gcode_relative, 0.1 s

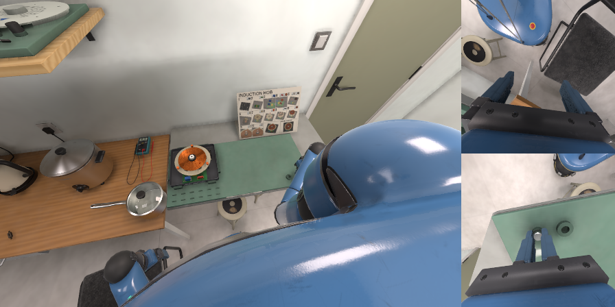R 278 -558 844, 0 1 -100, 28 96 1, 16. L 221 248 861, 0 0 -100, -20 98 0, 94. Base. Camera 94 -32 1620, 51 -26 -82, -45 -89 0

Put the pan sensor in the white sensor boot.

T1 G91 G1 X0.1 Y-0.1 Z5.7 A0.0 B0.0 C0.0 S0.0
